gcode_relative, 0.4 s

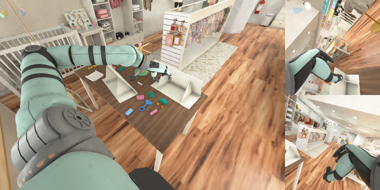R 481 -241 439, 37 45 -81, 92 -7 38, 22, tips 13 15 90, 14 63 91, 6 36 62. L 459 272 409, 40 -11 -91, -52 79 -33, 28, tips 12 -11 105, 13 -67 105, 5 -37 62. Base. Head 42 44. Camera 75 44 750, 51 49 -71, 67 -74 -3

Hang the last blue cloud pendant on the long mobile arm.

T1 G91 G1 X0.0 Y7.1 Z1.4 A-0.5 B0.0 C0.0 S22.7
T2 G91 G1 X-0.5 Y8.1 Z-1.3 A-0.4 B0.0 C0.0 S28.4
M100 (base) 0.5 57.9 -0.6
